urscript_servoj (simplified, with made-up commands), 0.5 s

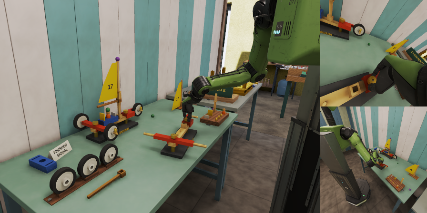R joints -27 41 115 -86 96, 284 -426 100, -3 2 -100, 24 -97 -2, 11, tips 14 30 125, 17 66 126, 7 45 70, -10 41 62. Torso joints 799. Base. Camera 514 595 493, -8 -95 -31, -100 7 3
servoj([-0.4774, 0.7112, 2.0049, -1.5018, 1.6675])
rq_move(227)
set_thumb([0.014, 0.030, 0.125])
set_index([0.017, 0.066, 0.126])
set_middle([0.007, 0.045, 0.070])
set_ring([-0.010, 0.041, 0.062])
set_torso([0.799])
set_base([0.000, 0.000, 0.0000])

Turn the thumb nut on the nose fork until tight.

servoj([-0.4755, 0.7082, 2.0047, -1.5040, 1.6653])
rq_move(213)
set_thumb([0.007, 0.027, 0.124])
set_index([0.023, 0.069, 0.126])
set_middle([0.007, 0.045, 0.069])
set_base([0.000, 0.000, 0.0003])
